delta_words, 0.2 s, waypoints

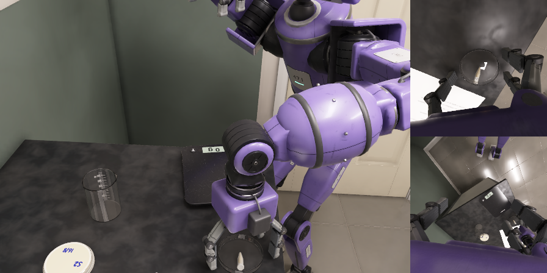R 13 249 898, 0 100 0, 65 0 -76, 128. L 65 589 461, 0 100 -1, 91 0 42, 107. Camera 1568, 0 57 82, 100 0 0

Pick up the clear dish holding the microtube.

R right 0 open 1 L up 1 close 28
